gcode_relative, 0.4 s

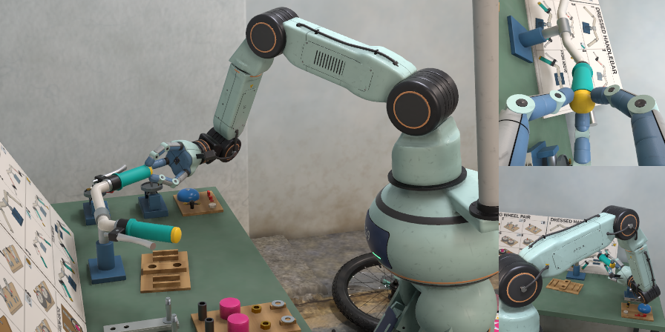R 548 -209 150, 76 65 -1, 47 -53 71, 23, tips 0 -19 146, 17 10 145, -17 10 147. Base. Camera 576 1471 733, -15 -93 -33, -99 16 -1

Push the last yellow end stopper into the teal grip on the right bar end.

G91 G1 X0.0 Y0.0 Z0.0 A0.0 B0.0 C0.0 S33.2
M100 (thumb) 0.0 -29.2 12.1
M100 (index) 30.9 18.3 18.0
M100 (middle) -34.2 20.5 19.5
M100 (base) -0.5 -0.3 -0.1
